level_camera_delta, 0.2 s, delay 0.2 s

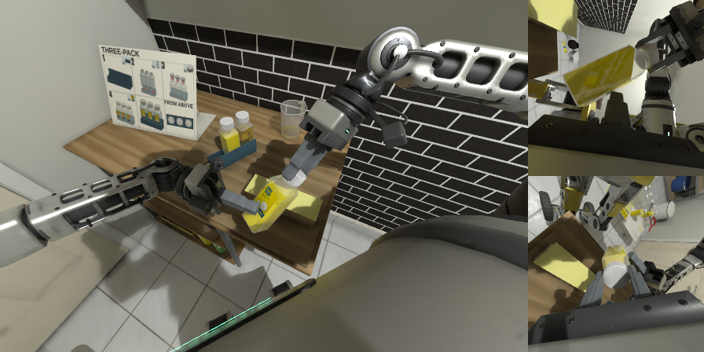R 61 260 211, -52 78 -35, -60 -63 -50, 41. L -23 311 165, 92 1 -38, -1 -100 -5, 0. Base. Head -24 52. Camera 499, 0 79 61, 100 0 0

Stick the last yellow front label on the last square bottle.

R498498499499500503490 L507482503500500500501 E500500
